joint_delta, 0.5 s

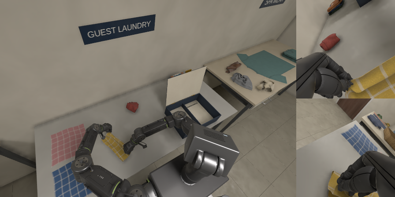R joints 64 11 -96 92 74 -44 -17, 380 139 89, 1 1 -100, -12 99 1, 0, tips 12 36 105, 19 43 106, 3 41 107, -10 38 102, -23 40 92. L joints 74 40 -101 61 126 -42 -60, 603 215 89, -3 -2 -100, -48 88 0, 0, tips 12 -44 102, 19 -44 106, 3 -41 105, -11 -38 102, -23 -40 92. Torso joints 801. Base. Camera 51 213 1116, 54 -33 -77, -47 -88 5

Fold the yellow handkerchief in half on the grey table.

R484517493488508512466500t503514495i499492497m500495497r500501500l500501500 L477468509464499512490501t508466472i495529482m502512492r500500500l500500500 B500500500
